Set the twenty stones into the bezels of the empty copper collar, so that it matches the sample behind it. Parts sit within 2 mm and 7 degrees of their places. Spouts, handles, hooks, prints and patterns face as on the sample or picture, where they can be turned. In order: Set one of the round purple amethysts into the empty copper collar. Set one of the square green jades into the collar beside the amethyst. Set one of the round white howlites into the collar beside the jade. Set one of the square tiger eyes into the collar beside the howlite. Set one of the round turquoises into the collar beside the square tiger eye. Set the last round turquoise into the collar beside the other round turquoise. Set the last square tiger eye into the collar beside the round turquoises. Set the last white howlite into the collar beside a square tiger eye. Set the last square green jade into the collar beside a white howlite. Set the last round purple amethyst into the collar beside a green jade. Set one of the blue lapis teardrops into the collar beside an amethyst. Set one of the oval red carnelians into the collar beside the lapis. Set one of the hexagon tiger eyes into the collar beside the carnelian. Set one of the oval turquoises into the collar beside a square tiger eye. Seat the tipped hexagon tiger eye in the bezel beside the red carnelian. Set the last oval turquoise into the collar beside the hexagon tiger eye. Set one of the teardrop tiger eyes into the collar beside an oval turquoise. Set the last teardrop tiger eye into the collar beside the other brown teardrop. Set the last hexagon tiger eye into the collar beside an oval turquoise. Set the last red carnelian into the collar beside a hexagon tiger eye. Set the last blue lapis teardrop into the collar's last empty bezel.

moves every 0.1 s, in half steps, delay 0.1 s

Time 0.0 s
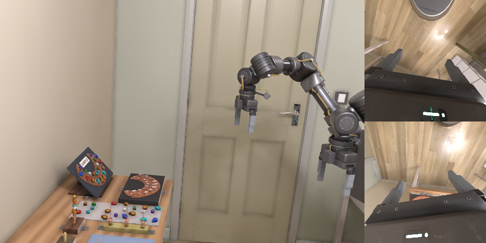C514 R573594629500600500532500405110e632528652 L632613530500600500532500405110e681516490

hold
R500494500 L500494500
R500482500e500482500 L500482500e500482500
R501464498e500464500 L500464500e500464500
R501448498e501452498 L500450500e501452498
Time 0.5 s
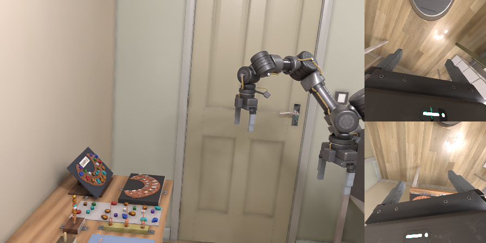C514 R573592629500600500532500405110e632527652 L631611530500600500532500405110e681516490

R502444501e503450495 L503446499e504452500
R500448500e502452496 L501448498e504454500
R500452500e501454498 L500452500e502454501
R500458500e499456502 L500456500e498456499
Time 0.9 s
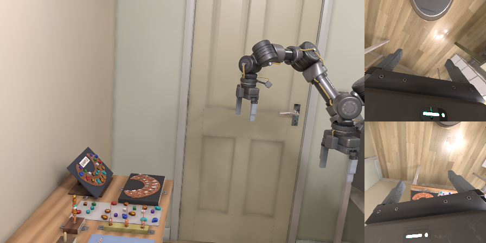C514 R574581629500600500532500405110e633517651 L632600530500600500532500405110e682506490

R500462500e498458504 L500460500e497456501
R500470500e497464510 L500470500e493460501
hold
hold
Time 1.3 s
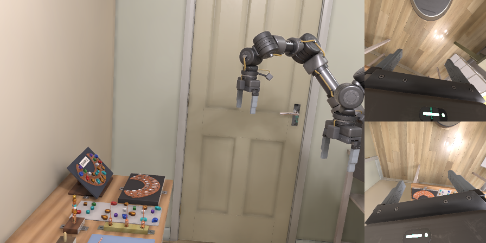C514 R574574629500600500532500405110e632509652 L632593530500600500532500405110e681497490

hold
hold
hold
hold
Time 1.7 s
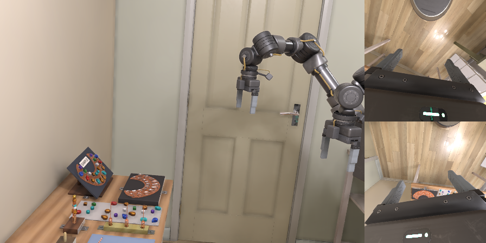C514 R573575629500600500532500405110e632508652 L631593530500600500532500405110e681497490

B502500497
B507500490
B514500480
R497502501 B522499470
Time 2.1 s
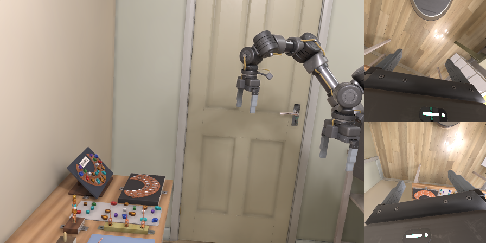C514 R574574631500600500530500405110e632508653 L630593531500600500531500405110e679497490

B529499461
R496502503 L496500503 B535499452
L496500503 B540498445
R501500503 B546497436
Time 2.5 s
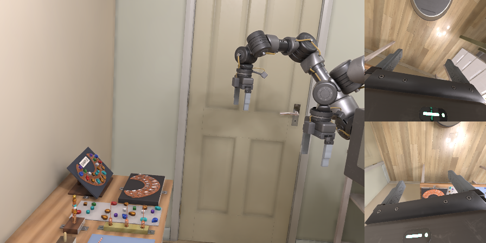C514 R570575646500600500519500402110e632508659 L614593539500600500519500402110e660497492

B551497430
B554496427
B557496422
R499500502 B559495419
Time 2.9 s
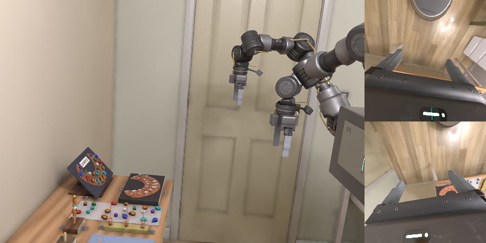C514 R570574671500600500497500400110e633508671 L590593558500600500497500400110e627497502

L501500503 B560495419
B559495420
B559496421
B558495421
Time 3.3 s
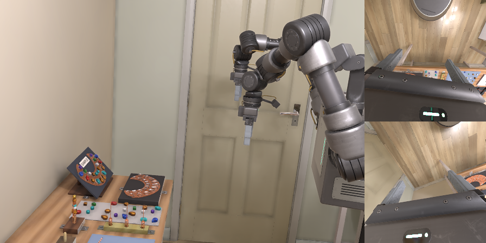C514 R576575700500600500473500404110e637508684 L568593585500600500473500404110e591497522

B554496426
B552496430
B547497437
B542497442
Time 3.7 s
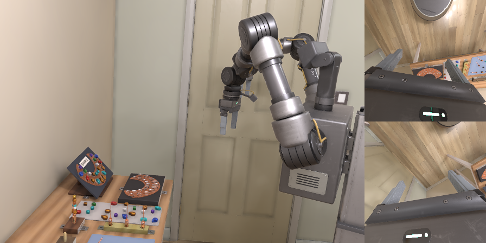C514 R587575724500600500453500412110e643508695 L554593614500600500453500412110e562497547

B536498451
R502498496 L502498496 B530498460
B523498469
B516499479
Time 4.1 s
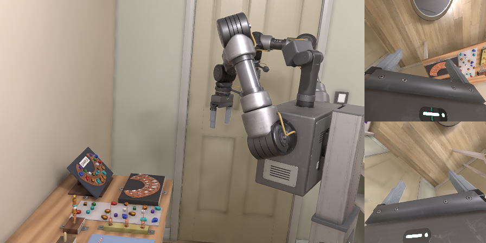C514 R597575738500600500441500419110e649508702 L549593634500600500441500419110e546497568

R500496496 B509499488
L501498494
hold
R502498496
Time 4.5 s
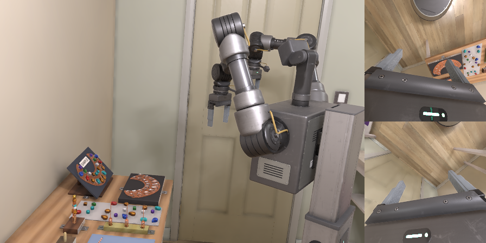C514 R598575740500600500439500421110e650508704 L547593637500600500439500421110e542497574

hold
hold
hold
hold
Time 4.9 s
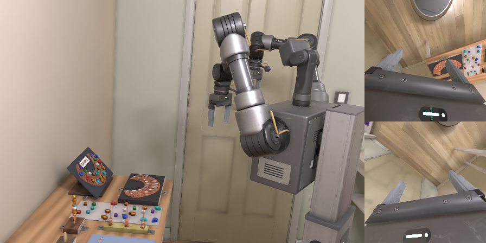C514 R599574740500600500438500421110e650508704 L548593637500600500439500421110e542496574

hold
L482516478500492500460
L461536457500482500460e442516478
L438556435500472500460e409528467
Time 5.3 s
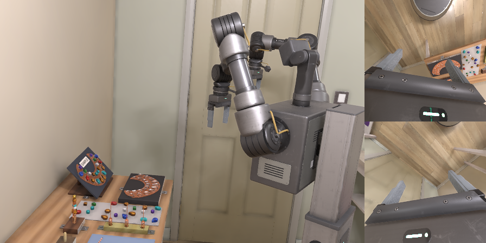C514 R600574740500600500438500421110e651508703 L546595635500600500441500419110e541497573

L422566422500466500460e393538459
L417574413500464500460
L420574413500464500460e396552450
L420576413500464500462e394564444
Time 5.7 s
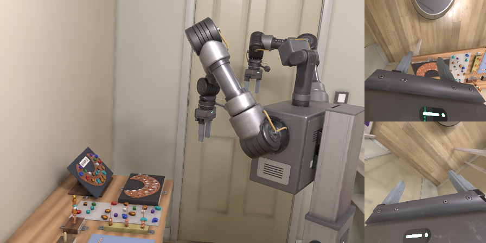C514 R599574740500600500438500421110e651508703 L531608619500600500461500408054e522503566

L420578413500462500500e390580438
L417582413499462502500e395592432
L418584412499462502500e398608422
L418586412500464500500e408620411
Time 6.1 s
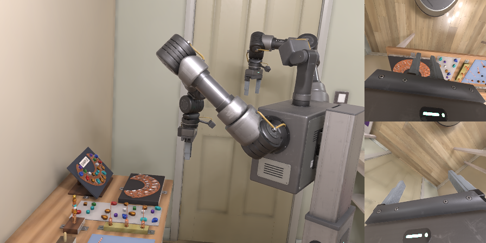C514 R599574740500600500438500421110e651508704 L515624602500600500486500401023e500518554

L420588413500464500500e420626404
L419592414499464502500e441620405
L418596416499464502500
L427594425499468502500e475596419
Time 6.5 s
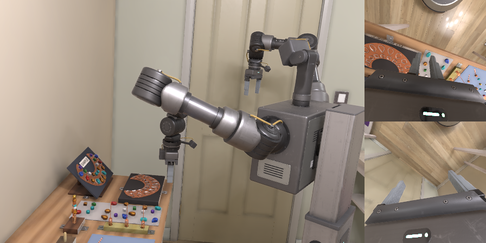C514 R599574740500600500438500421110e651508704 L499642585500600500511500401023e484543535

L438586435499472502500e484586428
L459568456499480502500e490566455
L475546474499488502500e495538473
L486522491
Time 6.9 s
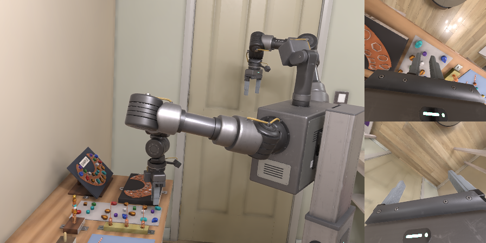C514 R599574740500600500438500421110e651508704 L488658573500600500528500404023e480560521

L496508498502498501500
hold
hold
hold
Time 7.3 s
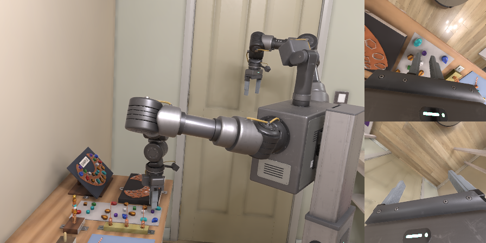C514 R599574740500600500438500421110e651508704 L487660572500600500530500405023e480562519

hold
hold
hold
L501510503500506500500
L500520504498512499500
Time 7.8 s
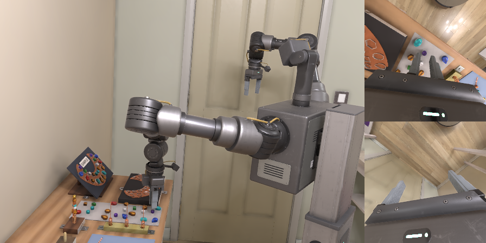C514 R599574740500600500438500421110e651508703 L487660573500600501529501404023e480562519

L498524504498514499500
L498520504500510500500e497520507
L500516500e498524499
L501512498e498522495
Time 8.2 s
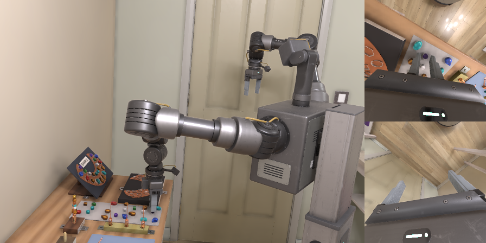C514 R599574740500600500438500421110e651508703 L487665574500600500522500402023e479565521

L501508498e499514497
L500504500
hold
L499500502500500500477
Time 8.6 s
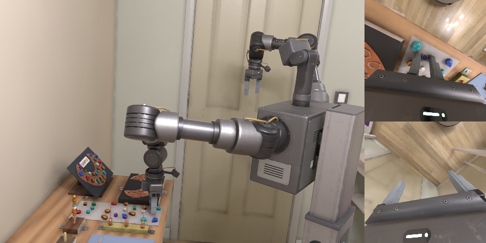C514 R599574740500600500438500421110e651508703 L487666573500600500522500402023e479568520

hold
hold
hold
hold
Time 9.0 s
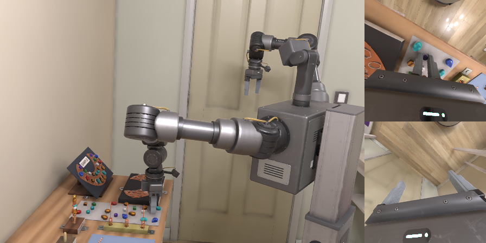C514 R599574740500600500438500421110e651508703 L487666573500600500522500402013e479568520

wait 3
L501482498
L498464504500498500500
L491450529500488500500
L478452558500474500500
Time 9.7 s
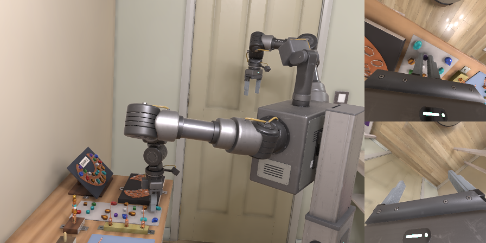C514 R599574740500600500438500421110e651508703 L487663573500600500522500403012e479566520

L466462593500460500500
L456474614500452500500
L453488626500448500500
L452494628499446502500
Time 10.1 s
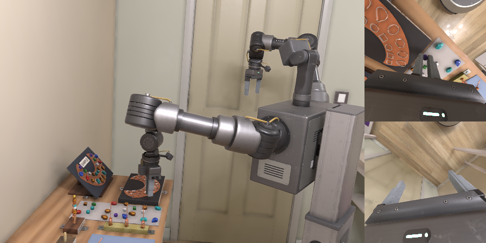C514 R599574740500600500438500421110e651508703 L481655589500600500545500411012e478562534

L453498626499446502500
L451498625501444503500e520506625
L452502623502446501500
L452504623502446501500
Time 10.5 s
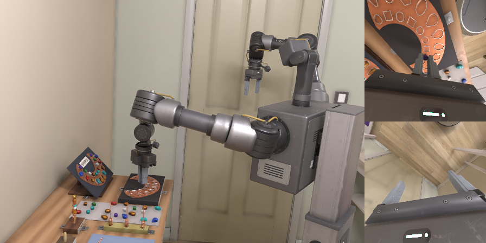C514 R599574740500600500438500421110e651508703 L472654614501600499575499433012e480563559

L458510611501452503500
L463510595501460503500
L473512565501472503500
L482512538499484502500
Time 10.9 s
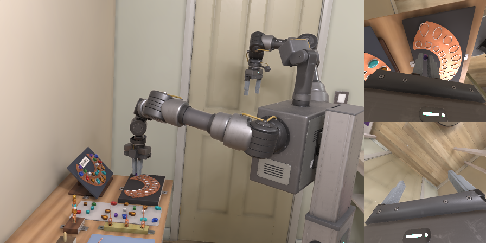C514 R599575740500600500438500421110e651508704 L463656637501600500592499461012e489568584

L491514514499492502500
L496514503
L498510499
hold
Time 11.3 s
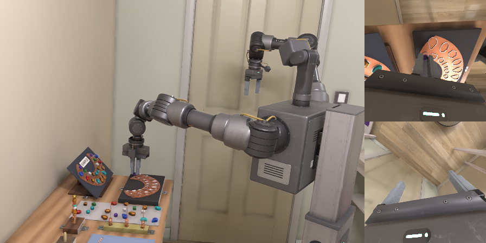C514 R599574740500600500438500421110e651508704 L461658642500600500595500469012e493572592

hold
hold
hold
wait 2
L501504498
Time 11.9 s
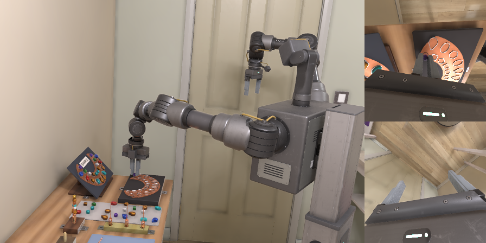C514 R599574740500600500438500421110e651508704 L461659642500600500595500469012e493573592

L501508498
L501510498
L500510500
L500510500
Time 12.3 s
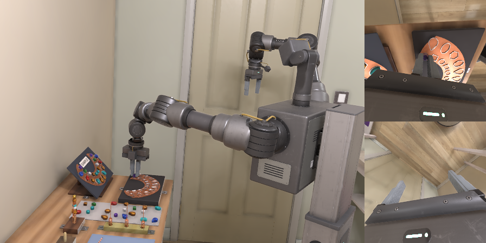C514 R599574740500600500438500421110e651508704 L461660642500600500595500469012e493573592

L500510500
hold
hold
L500504500500500500510
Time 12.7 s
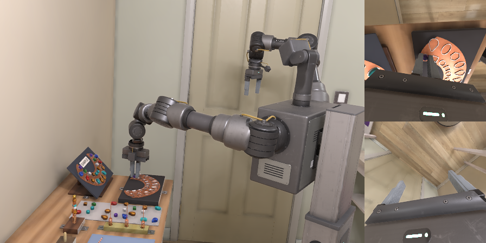C514 R600574740500600500438500421110e651508704 L461661642500600500595500469012e493574592

L500504500501500498504
L500494500
L501478498
L501470485500496500500
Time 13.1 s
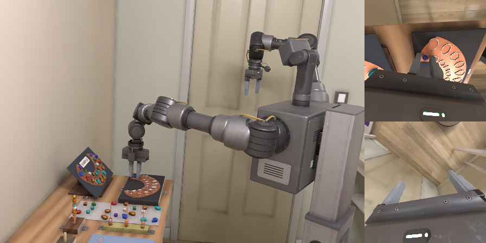C514 R599574740500600500438500421110e651508704 L461661642501600500595500469016e493574592

L507474459500492500505
L509482427500486500500e450468405
L511488399500480500500e446466378
L514494384500476500500e451478372
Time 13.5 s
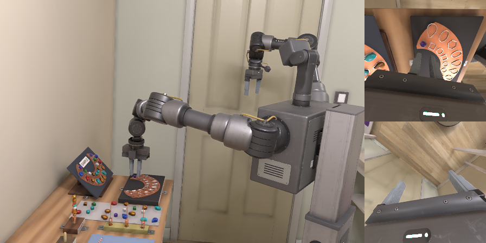C514 R599575740500600500438500421110e651508704 L463656632500600500597500475021e488569582

L517496382500476500500e460488372
L517498382500476500500e471484375
L517500382500476500500e482478380
L516502379499474497500
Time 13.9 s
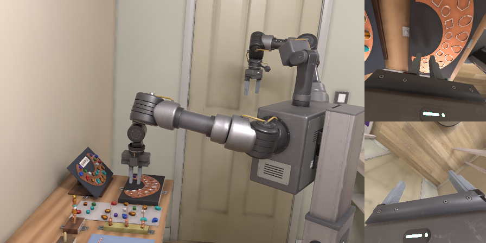C514 R599574740500600500438500421110e651508703 L465656609499600500600501492021e479565556

L517506382499476497500
L515512390501478498500
L514520402500480500500
L510524425498484499500
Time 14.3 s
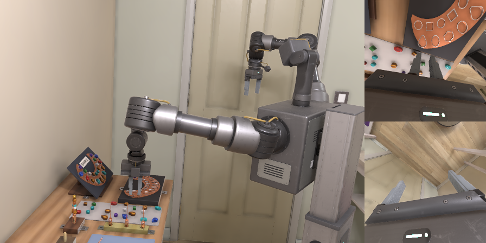C514 R599574740500600500438500421110e651508704 L468657586500600501600500508021e478564533

L507528452498490499500
L503524475
L502514492
hold
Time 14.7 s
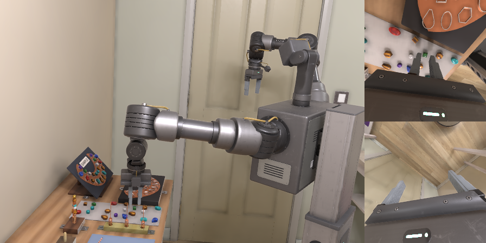C514 R599574740500600500438500421110e651508704 L470662577500600500599500515021e478568522

L500502500
hold
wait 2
L500508500
L500516500
